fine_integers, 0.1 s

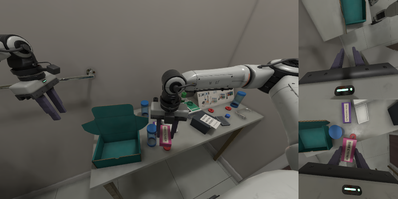R 369 -216 173, 0 -1 -100, -50 -86 0, 49. L 601 186 260, 0 0 -100, -96 28 0, 34. Base. Camera 150 -37 560, 74 -34 -58, -42 -91 0
36935,-21640,17264,30286,-8174,94,4854,60146,18580,25990,18868,-25092,-23,3433,0,0,0

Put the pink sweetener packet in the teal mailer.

37114,-17209,18664,30472,-7515,-39,4749,60143,18579,25977,18863,-25088,-13,3433,0,1,-4
